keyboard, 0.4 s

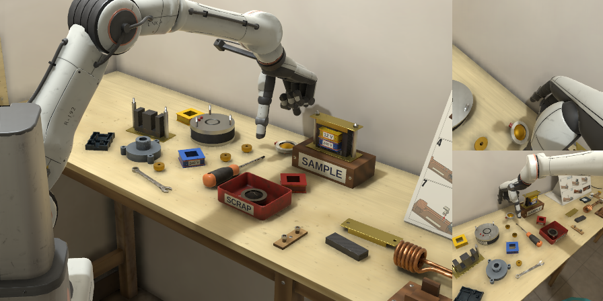R 133 719 1667, 0 100 1, 59 -1 81, 99, tips 21 -15 175, 21 148 176, 9 62 105, -14 57 94, -30 55 85. Base. Camera 799, 0 43 90, 100 -1 0

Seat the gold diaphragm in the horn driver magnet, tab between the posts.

> f1 x20 thumb 0 17 2 index 0 -12 2
